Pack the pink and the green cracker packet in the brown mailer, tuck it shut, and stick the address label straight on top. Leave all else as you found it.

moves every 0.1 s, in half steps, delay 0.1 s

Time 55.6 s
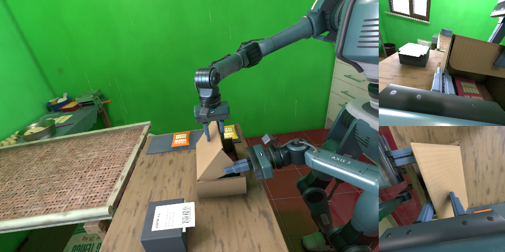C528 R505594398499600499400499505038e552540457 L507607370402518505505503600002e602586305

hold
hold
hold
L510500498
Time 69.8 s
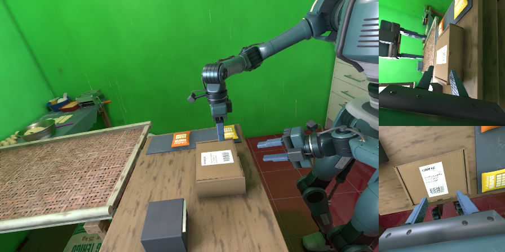C528 R510593403497600500503500600070e555546463 L539602379419534547529594483040e590561282

done
